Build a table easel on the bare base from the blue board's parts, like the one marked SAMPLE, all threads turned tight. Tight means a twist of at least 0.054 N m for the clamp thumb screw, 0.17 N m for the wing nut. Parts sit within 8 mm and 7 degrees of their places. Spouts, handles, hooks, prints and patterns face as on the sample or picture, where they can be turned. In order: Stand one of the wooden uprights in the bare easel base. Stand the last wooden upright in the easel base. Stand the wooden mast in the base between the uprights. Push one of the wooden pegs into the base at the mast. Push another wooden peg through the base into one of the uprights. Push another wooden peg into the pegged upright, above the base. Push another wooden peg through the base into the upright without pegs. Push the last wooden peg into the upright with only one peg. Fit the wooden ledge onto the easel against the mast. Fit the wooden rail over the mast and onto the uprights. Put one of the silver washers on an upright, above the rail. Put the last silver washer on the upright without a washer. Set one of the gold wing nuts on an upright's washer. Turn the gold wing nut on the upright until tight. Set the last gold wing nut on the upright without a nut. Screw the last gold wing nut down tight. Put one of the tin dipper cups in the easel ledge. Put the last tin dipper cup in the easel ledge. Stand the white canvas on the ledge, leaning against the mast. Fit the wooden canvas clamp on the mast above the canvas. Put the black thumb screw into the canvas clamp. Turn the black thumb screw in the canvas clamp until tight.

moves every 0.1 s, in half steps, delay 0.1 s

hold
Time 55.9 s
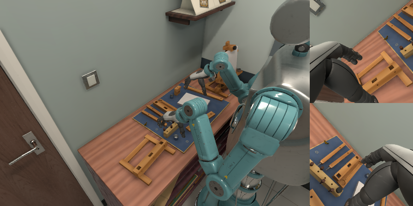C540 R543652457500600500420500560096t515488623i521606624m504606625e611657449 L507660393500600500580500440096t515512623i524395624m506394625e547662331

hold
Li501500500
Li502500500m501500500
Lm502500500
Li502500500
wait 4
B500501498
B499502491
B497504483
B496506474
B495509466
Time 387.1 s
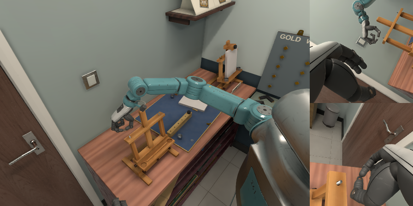C540 R454656389511599489403508476003t518533606i519558608m506545564e535627428 L459656303457573553509562422042t515482624i524424626m506424626e533673231

R517500483496492498500
R506500496
hold
hold
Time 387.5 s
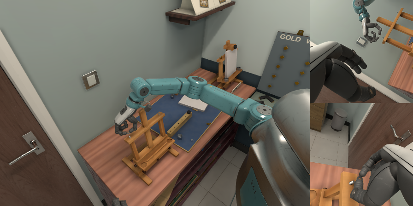C540 R457656386512599488405508471003t518533606i519558608m506545564e536628429 L459656303457573553509562422042t515482624i524424626m506424626e533673231

R500504498
R502508496
R504514494
R504518496
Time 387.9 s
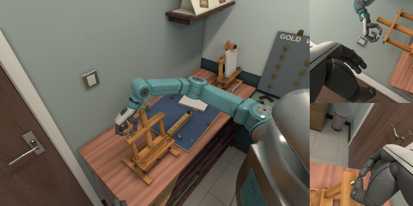C540 R457657385512598488405508471003t518533606i519558608m506545564e536628429 L459656303457573553509562422042t515482624i524424626m506424626e533673231

R502518496
R502516498
R502514498
R502512498
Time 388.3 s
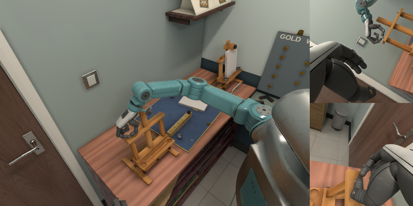C540 R458661385512598488405508471003t518533606i519558608m506545564e537630430 L459656303457573553509562422042t515482624i524424626m506424626e533673231

R502508498e504496504
hold
R500500500
hold
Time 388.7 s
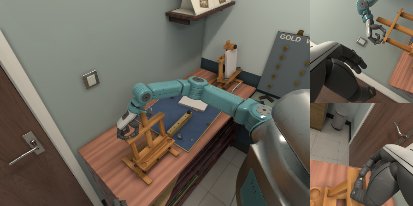C540 R458662384512598488405508471003t518533606i519558608m506545564e537630431 L459656303457573553509562422042t515482624i524424626m506424626e533673231

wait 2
Rt500501500i500498499
Rt499500500i500499500
R502500500t500499500i500501500
Rt500498500i500502500
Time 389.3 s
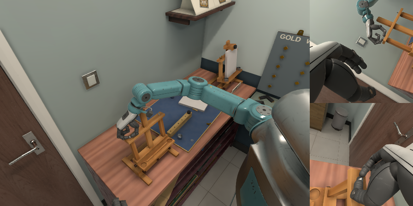C540 R458662384512598488405508471004t518533607i519558608m506545564e537630430 L459656303457573553509562422042t515482624i524424626m506424626e533673231

Rt501497500i500503500
Rt500493501i499508500m500499504
Rt499495501m500500506
Rt499497500m500500506
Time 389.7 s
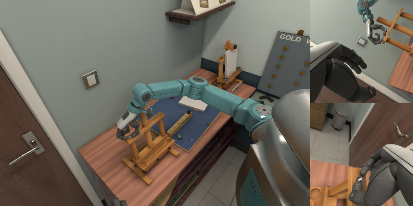C540 R458662384512598488405508471011t518528607i518563608m506544566e538630431 L459656303457573553509562422042t515482624i524424626m506424626e533673231

Rm500500506
Rm500499505
hold
hold
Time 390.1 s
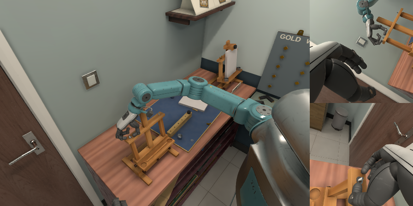C540 R458662384512598488405508471014t517527607i518567608m506544573e538630431 L459656303457573553509562422042t515482624i524424626m506424626e533673231

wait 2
R500492502
R498480504
R502464498500496500500
R513448489504490500500
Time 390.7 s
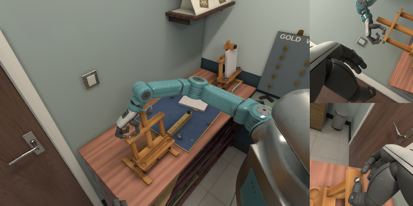C540 R458659385512598488405508470014t517527607i518567608m506543574e537629430 L459656303457573553509562422042t515482624i524424626m506424626e533673231

R529442476506484498500
R544446461508476498500
R546458461508476498500
R534470472506482498500
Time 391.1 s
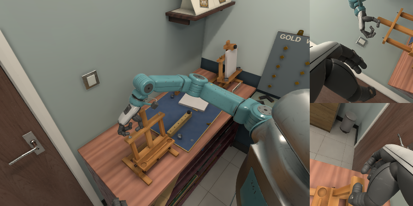C540 R465648379514599494410511458014t517527607i518567608m506543574e536625429 L459656303457573553509562422042t515482624i524424626m506424626e533673231

R519484485504490498500
R508494494
hold
hold
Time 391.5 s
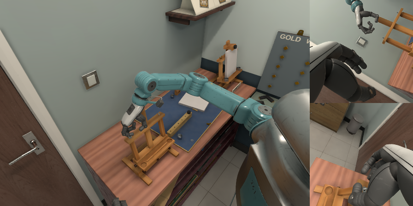C540 R469645376516599497413513453014t517527607i518567608m506543574e536623428 L459656303457573553509562422042t515482624i524424626m506424626e533673231

B499500499
B492502489
B481505473
B469508456
B462511445
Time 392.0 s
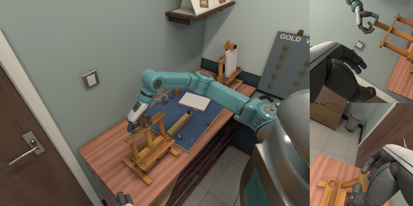C540 R477645383516599496410513458014t517527607i518567608m506543574e544623430 L464656310460574555505562421042t515482624i524424626m506424626e533673233

B460512442
B463511447
B471508459
B483505476
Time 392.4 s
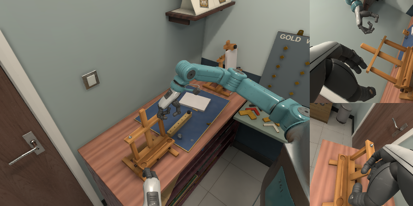C540 R508645398515599494404512473014t517527607i518567608m506543574e581623434 L482656329470573561492562422042t515482624i524424626m506424626e537673242

hold
hold
hold
hold
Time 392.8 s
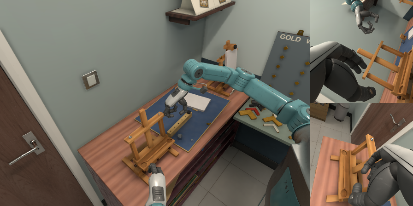C540 R512645400515599493404513476014t517527607i518567608m506543574e590623434 L484656331471573561490562422042t515482624i524424626m506424626e539673244

hold
hold
hold
R506514508500498500500
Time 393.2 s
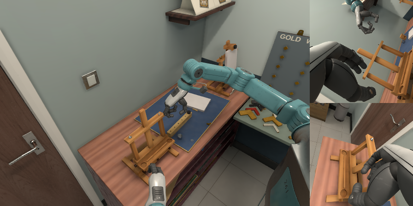C540 R512645400515599493404513476014t517527607i518567608m506543574e590623434 L485656331471573562490562422042t515482624i524424626m506424626e539673244

R517530515502494502500
R528556528502488502500
R538576538504482502500
R545590545504480502500
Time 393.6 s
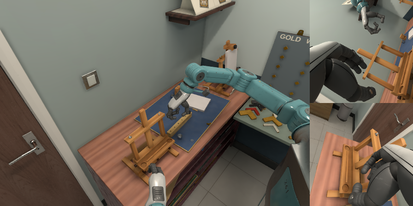C540 R516654404514599496405512470014t517527607i518567608m506543574e594626437 L485656331471573562490562422042t515482624i524424626m506424626e539673244

R547594547504480504500
R547594547504480504500
R547594545504480504500
R543598542502478504500
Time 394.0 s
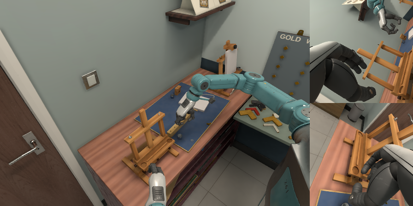C540 R526673414512599501411511457014t517527607i518567608m506543574e608634442 L485656331471573562490562422042t515482624i524424626m506424626e539673244

R538602538500476506500e551514509
R534606534498474508500
R532606530496474508500
R530606528496474508500
